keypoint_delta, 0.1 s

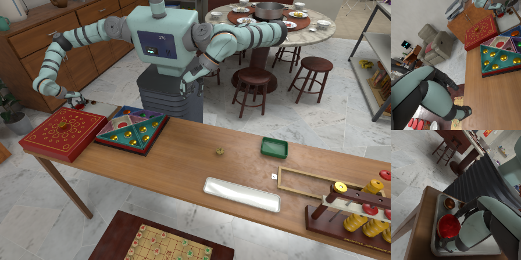R -637 707 920, 0 100 0, 75 0 66, 28, tips 13 11 105, 13 67 105, 5 37 60. L -16 424 608, 0 100 0, 95 0 32, 23, tips 13 -14 104, 12 -65 105, 5 -36 62. Base. Camera 727, -1 70 72, 100 1 0

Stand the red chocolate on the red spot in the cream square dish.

R500485500512501510489501490t501506499i501494499m500500498 L500500500496500499504500502t500500500i500500500m500500500 B500500500
